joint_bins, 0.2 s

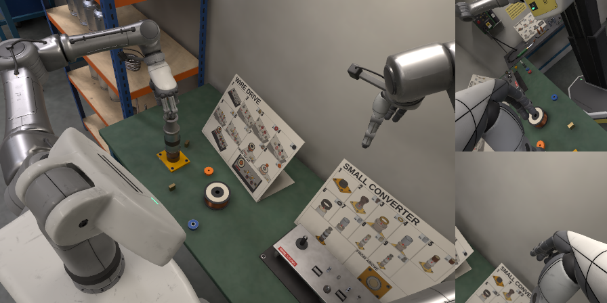R joints 93 60 -49 90 -105 96 -133, 646 -171 566, 0 0 -100, 100 0 0, 104, tips 9 -10 133, 25 112 135, 7 113 135, -11 113 131. L joints 53 83 -44 99 129 -86 -78, 539 406 315, 2 -1 -100, 27 96 -1, 54, tips 13 -16 134, 25 -86 136, 7 -86 136, -11 -44 71. Torso joints 877. Base. Camera 9 -210 1048, 55 36 -75, 63 -77 9

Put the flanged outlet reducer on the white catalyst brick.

done
